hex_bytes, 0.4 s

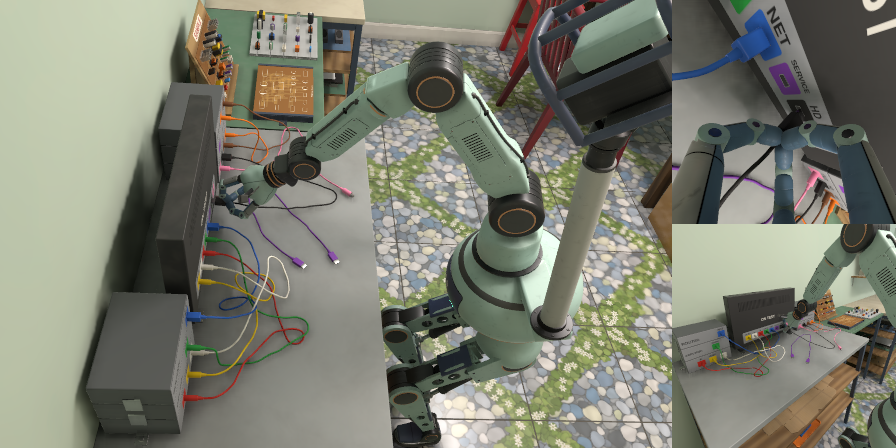R -169 1046 1030, -72 69 8, -34 -45 83, 1, tips 0 -10 133, 5 2 130, -9 5 133. Base. Camera 1123, 7 73 68, 100 -9 0

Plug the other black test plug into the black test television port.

7AB7CC7937FC807802FFF800800800800800800800800800800800800
